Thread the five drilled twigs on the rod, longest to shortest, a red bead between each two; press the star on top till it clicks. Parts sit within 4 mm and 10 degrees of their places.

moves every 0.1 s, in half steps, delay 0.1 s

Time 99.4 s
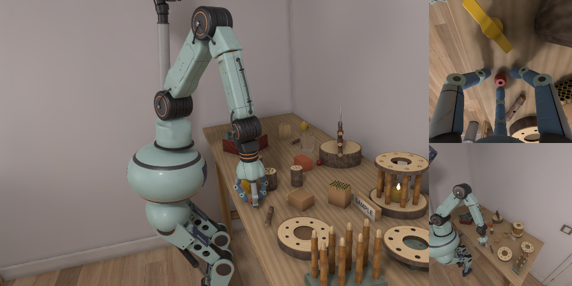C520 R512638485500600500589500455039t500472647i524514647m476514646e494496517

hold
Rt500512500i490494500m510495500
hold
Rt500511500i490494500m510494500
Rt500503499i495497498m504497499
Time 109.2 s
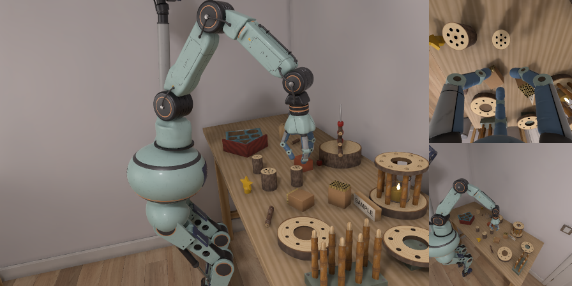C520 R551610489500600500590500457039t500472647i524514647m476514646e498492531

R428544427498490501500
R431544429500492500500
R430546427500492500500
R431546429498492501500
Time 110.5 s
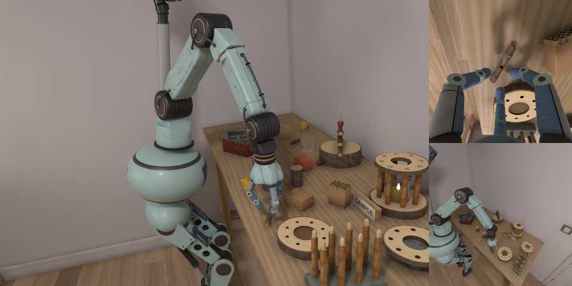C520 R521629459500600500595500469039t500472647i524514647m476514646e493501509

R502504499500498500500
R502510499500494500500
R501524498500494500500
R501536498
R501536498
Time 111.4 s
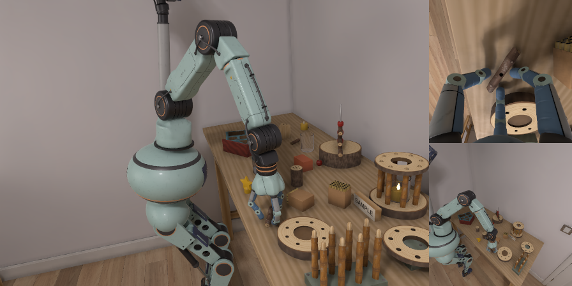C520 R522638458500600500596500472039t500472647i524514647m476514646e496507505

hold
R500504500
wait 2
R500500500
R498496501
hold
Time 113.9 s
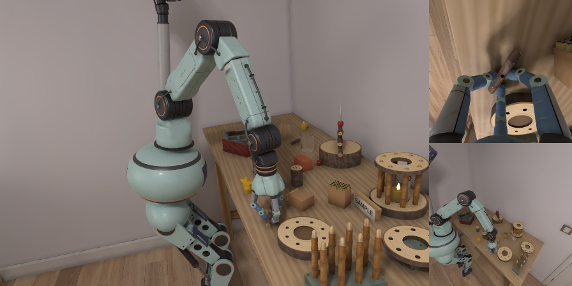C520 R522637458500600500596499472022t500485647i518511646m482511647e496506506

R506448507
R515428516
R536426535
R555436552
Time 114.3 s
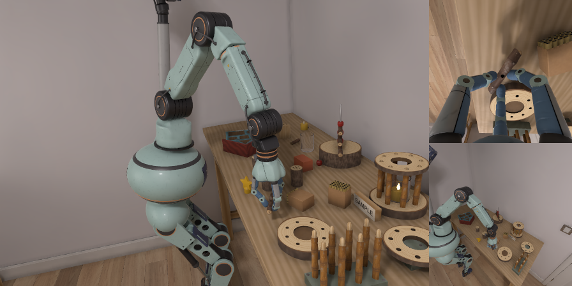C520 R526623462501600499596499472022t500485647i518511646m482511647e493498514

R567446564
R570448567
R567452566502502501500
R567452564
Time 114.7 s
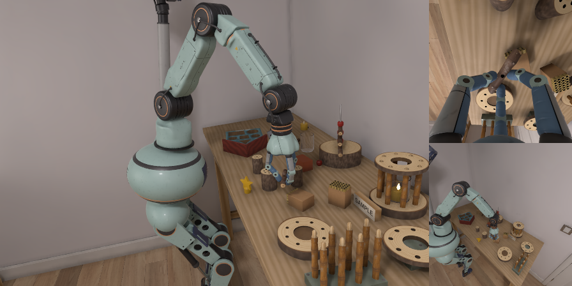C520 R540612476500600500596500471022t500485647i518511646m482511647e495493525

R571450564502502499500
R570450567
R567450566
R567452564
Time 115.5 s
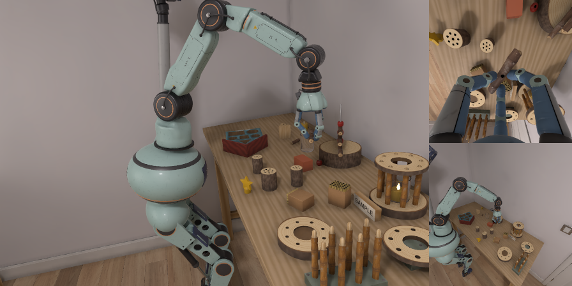C520 R571590505500600500595500469022t500485647i518511646m482511647e500491540

R569450565500502500500
R567452564
R570452567
R567452566502502499500
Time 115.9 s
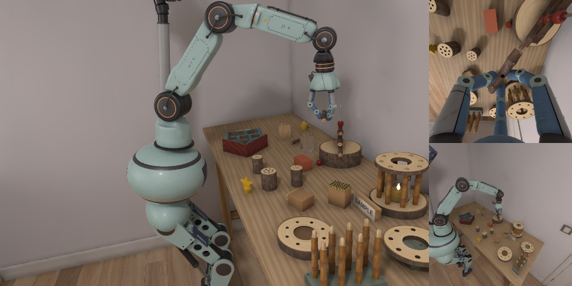C520 R586579520499600499595500468022t500485647i518511646m482511647e506494545

R567452566
R569450565
R569454563
R566462562
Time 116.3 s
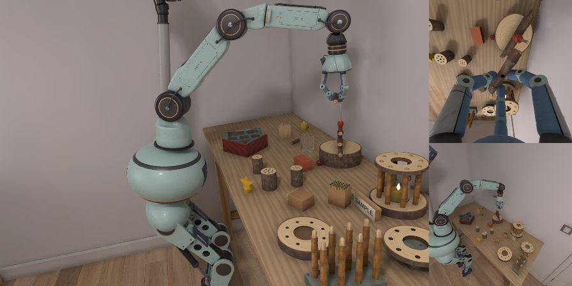C520 R601568534499600500594501467022t500485647i518511646m482511647e515502549

R555498552501502498500
R541536538
R522544518
R508534506500500500500
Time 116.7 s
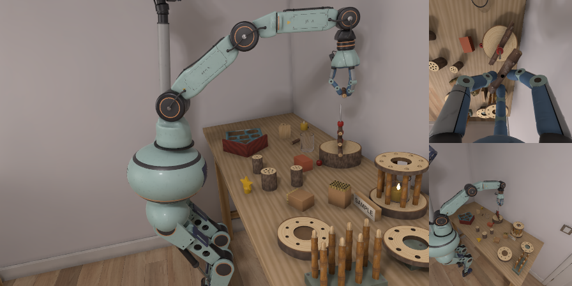C520 R610572543500600500594500466022t500485647i518511646m482511647e523511552

R500518500
hold
hold
hold
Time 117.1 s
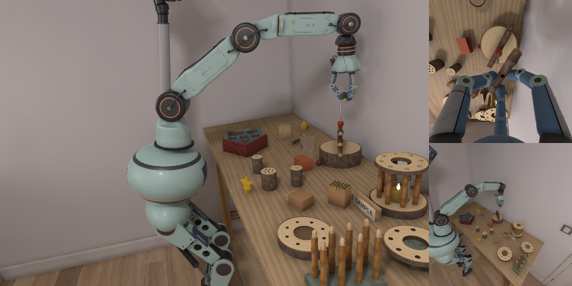C520 R610574543500600500594500466022t500485647i518511646m482511647e523511552

hold
R495504504
R488508508
R486510510
R486514510
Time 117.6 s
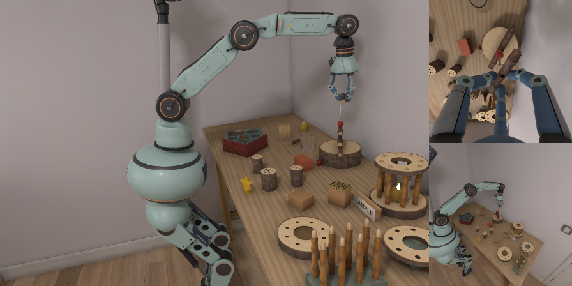C520 R608575544500600500594500466022t500485647i518511646m482511647e521509552

R493518506
R499518502
R500516500
R500512500
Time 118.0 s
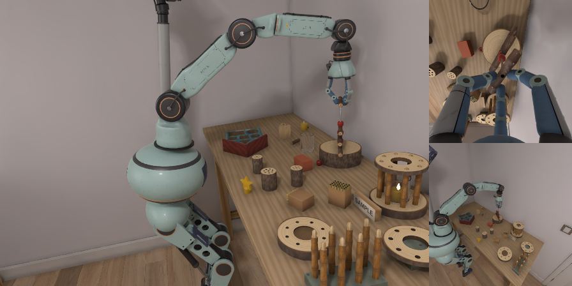C520 R607579545500600500594500466022t500485647i518511646m482511647e520508553

R500508500
R500504500
hold
hold
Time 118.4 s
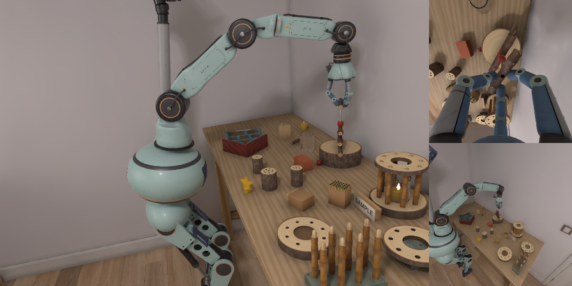C520 R607580545500600500594500466022t500485647i518511646m482511647e521508553

hold
R500508500
R500520500
R500538500
R500550500
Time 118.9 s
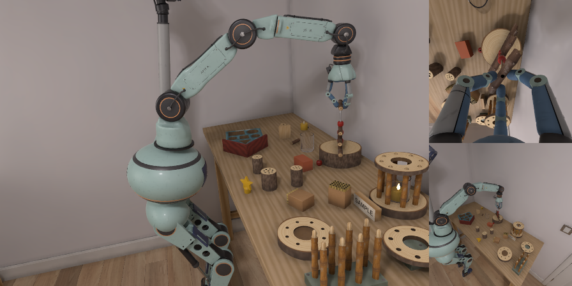C520 R607583545500600500594500466022t500485647i518511646m482511647e521509553

R500552500
R500542500
R500530500
R500518500
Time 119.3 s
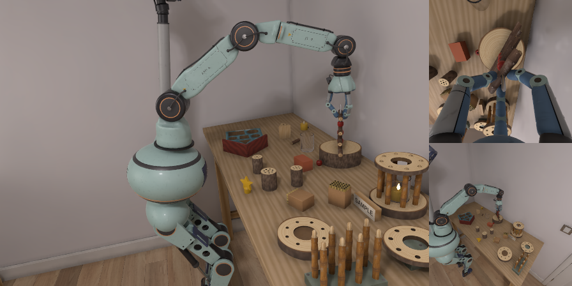C520 R607594545500600500594500466022t500485647i518511646m482511647e523511553

R500510500
hold
hold
hold
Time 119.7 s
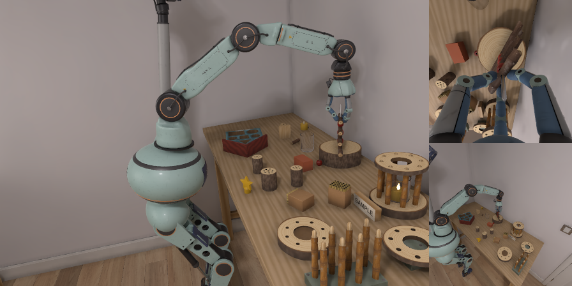C520 R607596545500600500594500467022t500485647i518511646m482511647e523511553

Rt500501500i500499500m500499500
Rt500501500i499500500m501500500
Rt500498500i502501500m498501500
Rt500497499i504502500m496502500
Rt500489499i509504500m492503499
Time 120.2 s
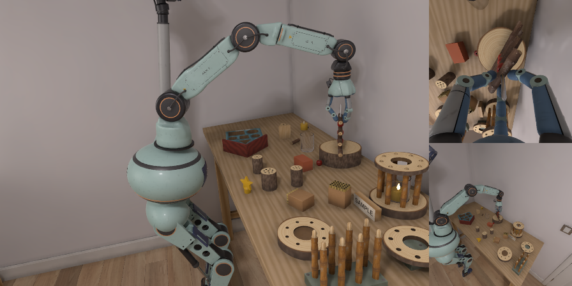C520 R607595545500600500594500467026t500482647i519513646m481513648e523511553

Rt500489499i508503500
Rt500493500i503501500m497500499
Rt500499500i498499500m500499500
R500494500t500504500i496497500m504497500
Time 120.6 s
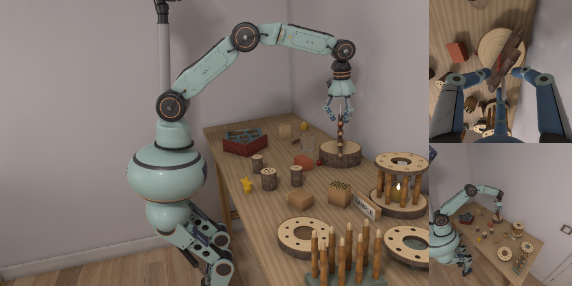C520 R607595545500600500594500467042t500472646i526515647m475514647e523511553

R500484500i496497500
R498466501i497498499m504498499
R498440501t500508497i489494495m511494495
R500420500t500500501i499499500m501500500
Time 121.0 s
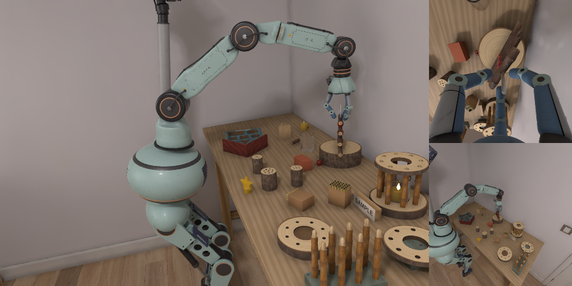C520 R607590545500600500594500467032t500476646i521512646m479512646e521509553

R499408502t500498501m497501501
R487428506
R467492514500498500500
R454548522500496500500
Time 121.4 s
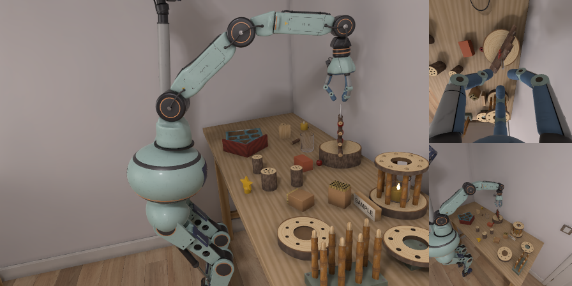C520 R605574546500600500594500467031t500476647i520512646m479511646e517503554

R452578522500494500500
R456590519
R457592517501496502500
R458590519
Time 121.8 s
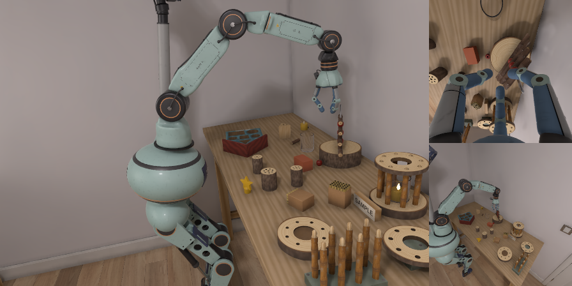C520 R595592550500600500595500470032t500475647i521512646m479512646e513499556

R458590519500496500500
R458590519
R463578517500498500500
R470564513500498500500
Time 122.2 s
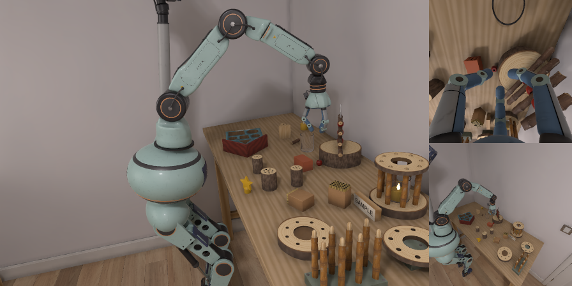C520 R585611554500600500596500472032t500475647i521512646m479512646e514500557

R479544508500498500500
R489524505500498500500
R496510501
R498502501
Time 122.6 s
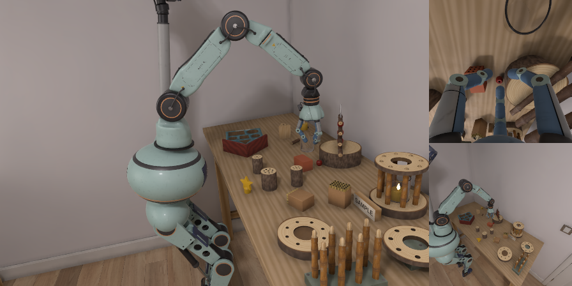C520 R582619556500600500597500474032t500475647i521512646m479512646e515501558

hold
hold
hold
Rm492506501
Rm487508503
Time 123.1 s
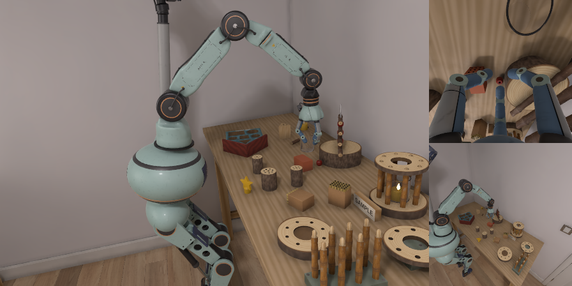C520 R582619556500600500597500474032t500475647i521512646m478512646e515501558

Rm487508503
Rm487508502
Rm486508501
Rm486508500
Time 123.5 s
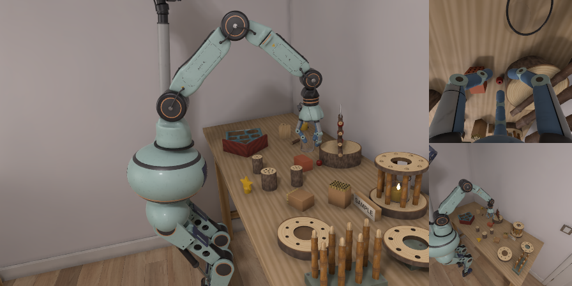C520 R582619556500600500597500474045t500475647i521512646m463522649e515501558

Rm486508499
Rm486508498
Rm489506499
Rm492504499
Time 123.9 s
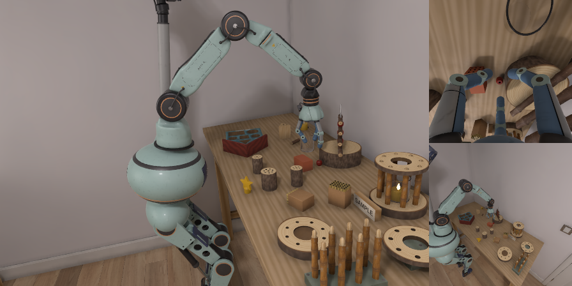C520 R582619556500600500597500474058t500475647i521512646m446532649e515501558

Rm495503500
Rm495503500
Rm499501500
Rm499501500
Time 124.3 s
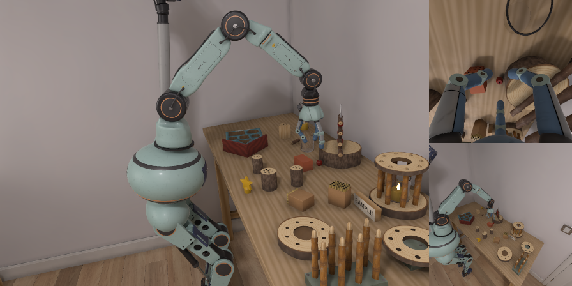C520 R582619556500600500597500474065t500475647i521512646m437537648e515501558

Rm498501500
Rm498501500
Rm498501500
Rm498501499
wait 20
R500502500
R500512500
R498526501
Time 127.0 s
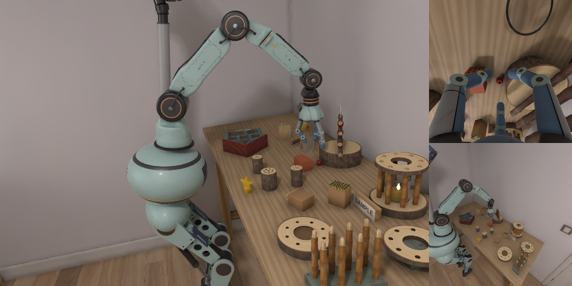C520 R582620556500600500597500474067t500475647i521512646m434538647e515501558

R498546499
R496562499
R498562499
R498552501
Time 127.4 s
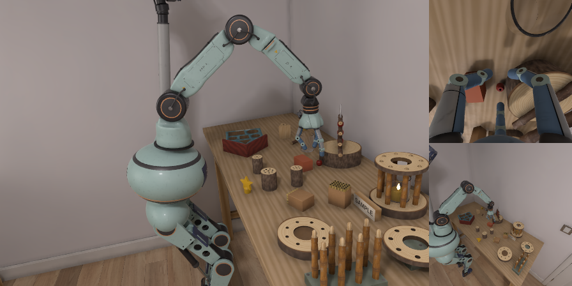C520 R581631556500600500597500474067t500475647i521512646m434538647e520507558

R500536500
R500522500
R500510500
hold
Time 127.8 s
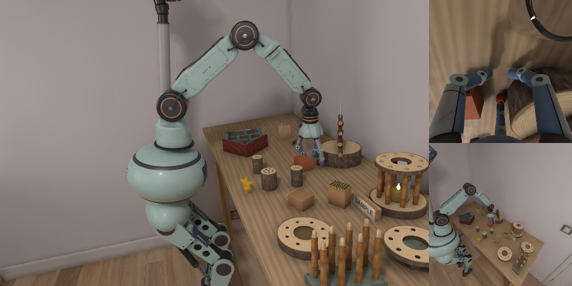C520 R581638556500600500597500474067t500475647i521512646m434538647e523510557

hold
hold
hold
R499500504t500502500i499500500m509495499
R500500506
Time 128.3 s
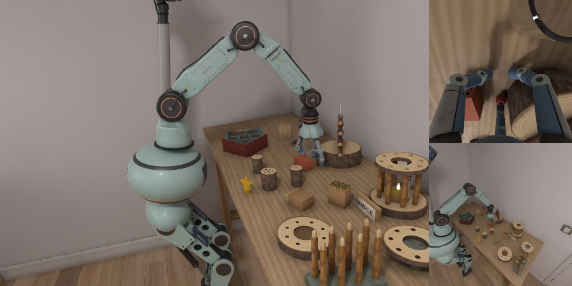C520 R581638556500600500597500474064t500476647i521512646m437537647e523510558

R499500504m508495499
Rm509495500
Rm510494500
Rm510494500
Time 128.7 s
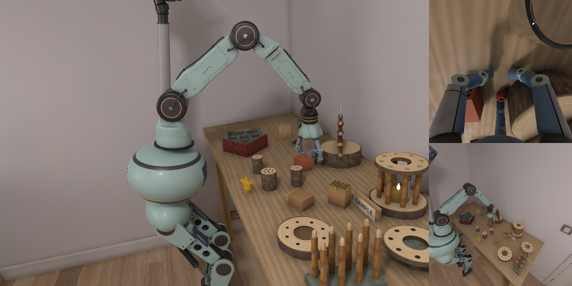C520 R581638557500600500597500474053t500477647i520512646m449529647e522510558

Rm510494500
Rm510494500
Rm510494500
Rm510494500
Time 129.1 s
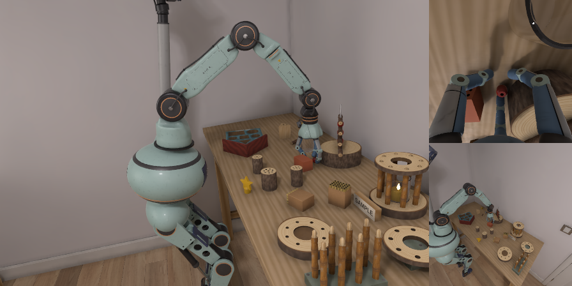C520 R581638557500600500597500474044t500477647i520512646m461522647e522510558

Rm511494500
Rm511494500
Rm511494500
hold
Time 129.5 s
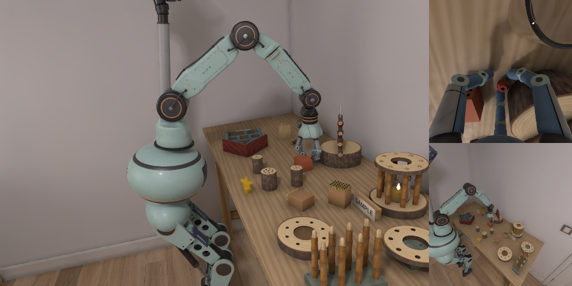C520 R581638557500600500597500474035t500477647i520512646m474515647e522510558

Rt500504499i495497499m503498499
Rt500501500i499500501m504498500
Rt500503499i497498499m504497498
Rt500498500i502501500m503498500
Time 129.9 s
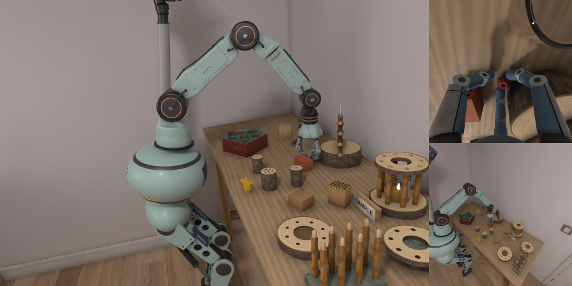C520 R581638557500600500597500474027t500479646i518510646m479512646e522510558

Ri502501500
Ri502501501m501500501
hold
hold
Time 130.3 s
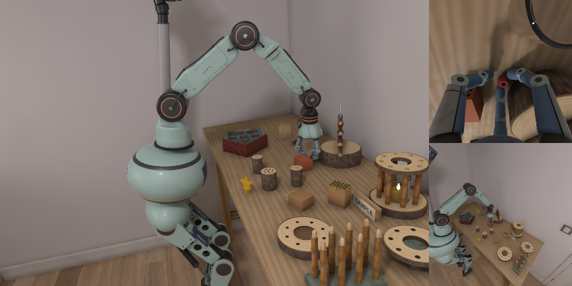C520 R581638557500600500597500474029t500477646i520511647m480511647e522510558

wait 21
Rt500504501i495497500m505497500
hold
Rt500505500i497499500m502499500
Rt500502499i497499499m503499499
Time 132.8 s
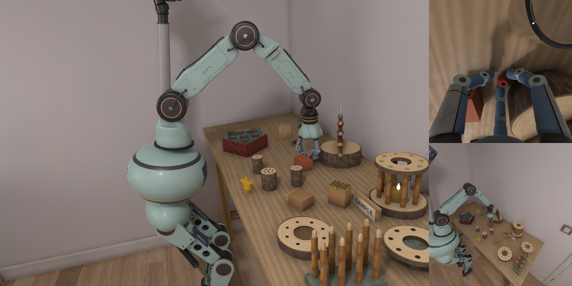C520 R581638557500600500597500474024t500481647i518509648m482509648e522510558

R500500500t500503498i493497497m506497497
hold
hold
Ri494499498
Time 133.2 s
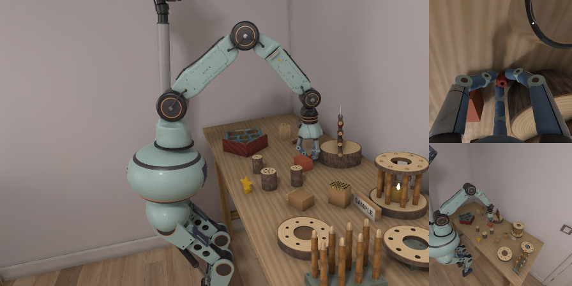C520 R581638557500600500597500474020t500484645i517508647m482508647e522510558

hold
hold
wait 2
R500488500
R500474500
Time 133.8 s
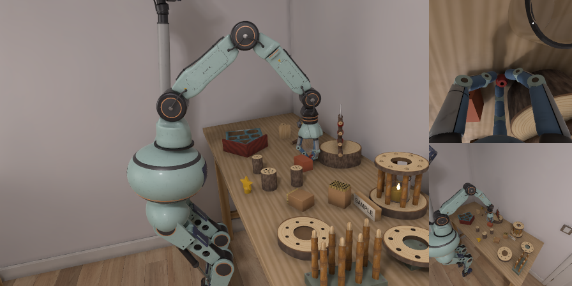C520 R581637557500600500597500474020t500484645i517508647m482508647e522509558

R499452498
R502430493
R503416482500508500500
R506408471500514500500
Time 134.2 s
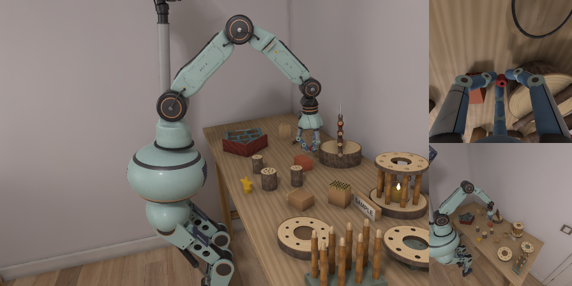C520 R581623555501600500596499472020t500484645i517508647m482508647e516502557

R508406462501516502500
R508406458501518502500
R513406461500518500500
R520408463500518500500
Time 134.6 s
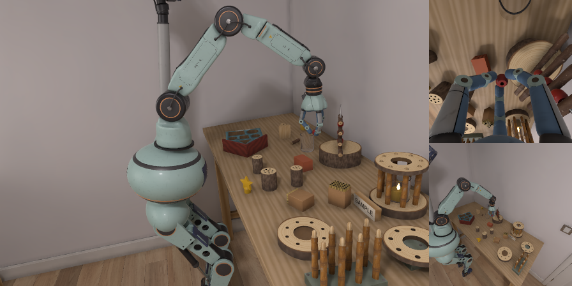C520 R583602546501600500591500459020t500484645i517508647m482508647e508495554

R526412467500518500500
R533412469498518501500
R548414478499518502500
R559426487501520502500
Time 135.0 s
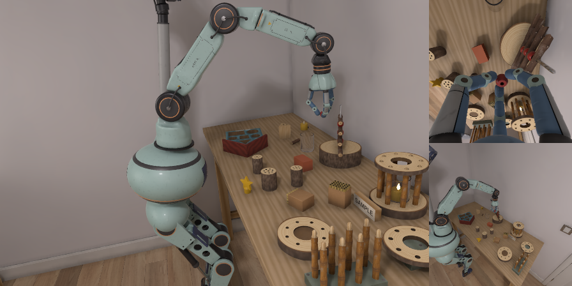C520 R591582540500600500585500447020t500484645i517508647m482508647e508495552

R568448498500518500500
R569470507500516500500
R555486511500512500500
R536496510
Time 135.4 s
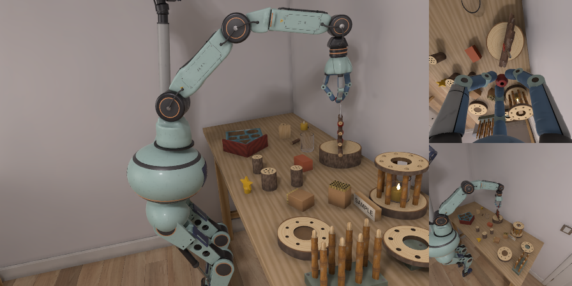C520 R604574541499600500578500437020t500484645i517508647m482508647e518505551

R516502506499502498500
hold
hold
hold
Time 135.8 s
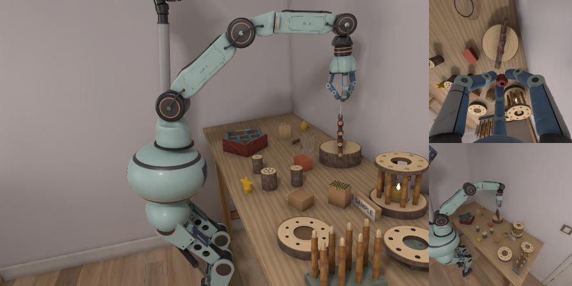C520 R606574541500600500577500436020t500484645i517508647m482508647e520507551

hold
R501502510
R501504523
R501508533
R502512535
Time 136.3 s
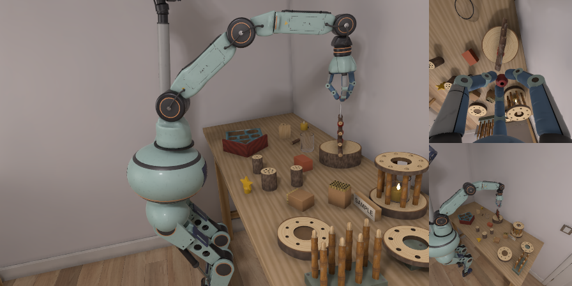C520 R606575545500600500577500436020t500484645i517508647m482508647e520507553

R502518522
R502522508
R500520500
R499516498
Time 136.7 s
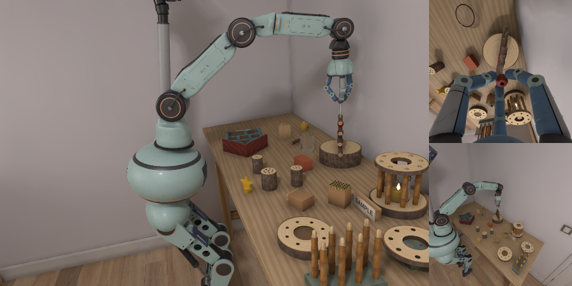C520 R607579549500600500577500436020t500484645i517508647m482508647e520507555

hold
R500504500
hold
hold
